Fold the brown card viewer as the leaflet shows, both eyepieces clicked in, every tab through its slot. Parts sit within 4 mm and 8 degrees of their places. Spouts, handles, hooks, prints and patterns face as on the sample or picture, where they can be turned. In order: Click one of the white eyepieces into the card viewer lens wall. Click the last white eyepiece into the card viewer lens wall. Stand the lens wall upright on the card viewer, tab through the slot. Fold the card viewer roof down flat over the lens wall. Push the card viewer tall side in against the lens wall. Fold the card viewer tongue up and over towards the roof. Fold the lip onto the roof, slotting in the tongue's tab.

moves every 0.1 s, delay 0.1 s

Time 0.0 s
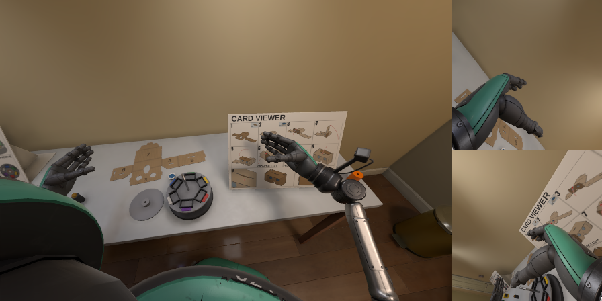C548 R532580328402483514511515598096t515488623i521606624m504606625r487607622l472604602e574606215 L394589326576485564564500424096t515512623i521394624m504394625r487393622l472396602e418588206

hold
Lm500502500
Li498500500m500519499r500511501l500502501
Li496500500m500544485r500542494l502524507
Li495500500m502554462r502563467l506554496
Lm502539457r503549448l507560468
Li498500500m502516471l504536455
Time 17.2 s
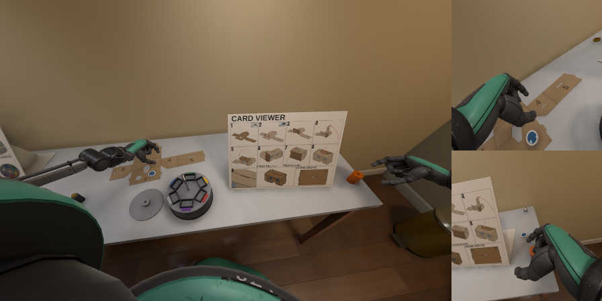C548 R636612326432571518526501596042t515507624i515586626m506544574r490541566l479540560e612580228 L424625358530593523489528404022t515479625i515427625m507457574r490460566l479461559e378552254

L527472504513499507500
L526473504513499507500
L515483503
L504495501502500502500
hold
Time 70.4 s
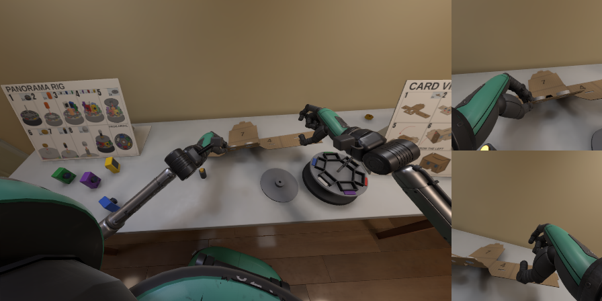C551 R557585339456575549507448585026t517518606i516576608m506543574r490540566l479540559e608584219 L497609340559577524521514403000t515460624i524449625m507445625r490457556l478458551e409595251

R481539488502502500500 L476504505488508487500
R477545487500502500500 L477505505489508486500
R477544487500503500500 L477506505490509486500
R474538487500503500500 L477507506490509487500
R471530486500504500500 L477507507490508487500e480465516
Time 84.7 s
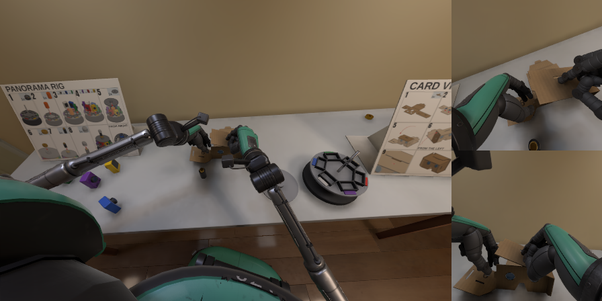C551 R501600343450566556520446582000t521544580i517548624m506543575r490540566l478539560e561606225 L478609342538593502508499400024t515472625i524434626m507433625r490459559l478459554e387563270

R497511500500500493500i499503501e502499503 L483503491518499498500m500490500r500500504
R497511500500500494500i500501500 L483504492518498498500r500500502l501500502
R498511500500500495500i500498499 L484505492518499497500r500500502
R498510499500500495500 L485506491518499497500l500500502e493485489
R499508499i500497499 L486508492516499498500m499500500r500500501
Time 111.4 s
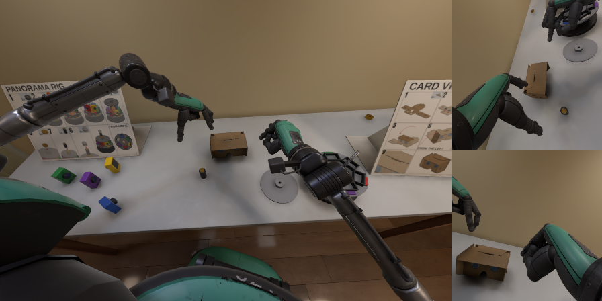C551 R529587333459572556513443581000t521544580i518545624m506543575r490540566l478539560e590598220 L476585339496599489420490440096t515510624i523400626m507397626r490460566l478461559e388547284

Ri500502501
hold
R500500500 L501500499
hold
Rt500500502i499504501
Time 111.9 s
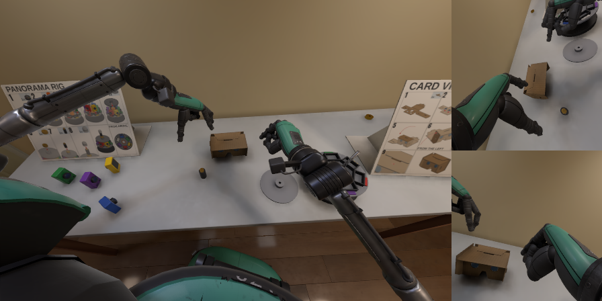C551 R529588334459572556513443581000t521544580i518547624m506543575r490540566l478539560e590598220 L476585339496599489420490440096t515510624i523400626m507397626r490460566l478461559e389547284

Rt499498518i498518504m500501511r500499505l500500501
Rt496481538i498538504m499509531r499501524l501497514
Rt495458540i502547501m498538546r498527550l499510539
Rt495449522i502538496m498559535r498554548l495544546
Ri504521496m499550516r499562526l494565525
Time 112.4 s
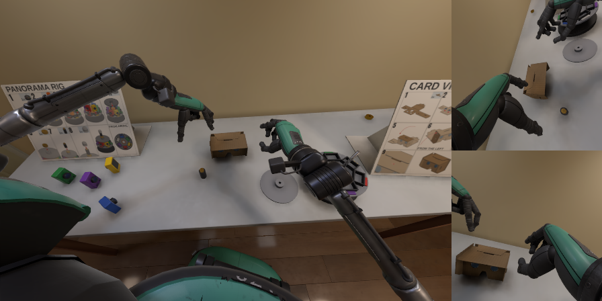C551 R529588334459572556513443581048t517515624i517590628m504567618r489553609l477541591e590598220 L476585339496599489420490440096t515510624i523400626m507397626r490460566l478461559e389547284

Ri503510497m500527502r500534505l497548503
Rt500493499r500516498l499523493
Rr500507498l499509495
Rl499505497
hold
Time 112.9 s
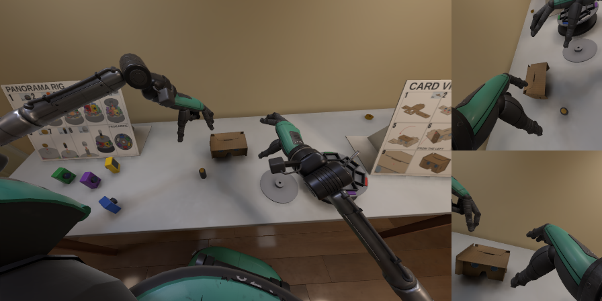C551 R529588334459572556513443581096t515488623i520601626m504606626r488606622l472604602e590598220 L476585339496599489420490440096t515510624i523400626m507397626r490460566l478461559e389547284

hold
hold
L500499500
hold
hold
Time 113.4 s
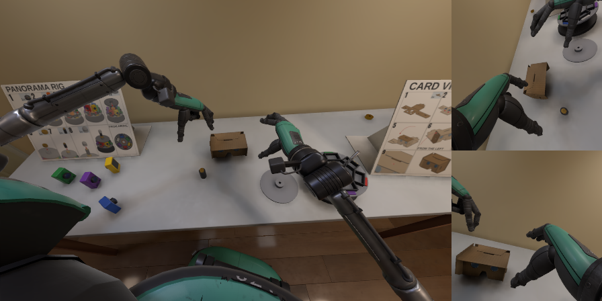C551 R529588334459572556513443581096t515488623i520601626m504606626r488607621l472604602e590598220 L476585339496599489420490440096t515510624i523400626m507397626r490460566l478461559e389547284

L500500500
hold
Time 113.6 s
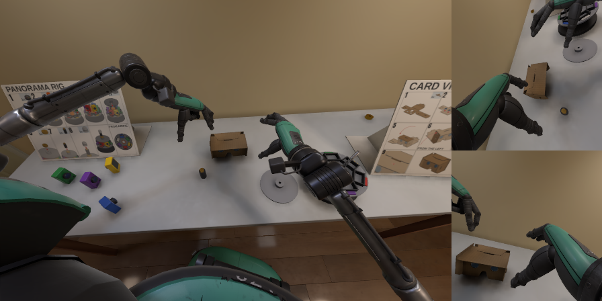C551 R529588334459572556513443581096t515488623i520601626m504606626r488607621l472604602e590598220 L476585339496599489420490440096t515510624i523400626m507397626r490460566l478461559e389547284

hold
hold
hold
hold
hold
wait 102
done
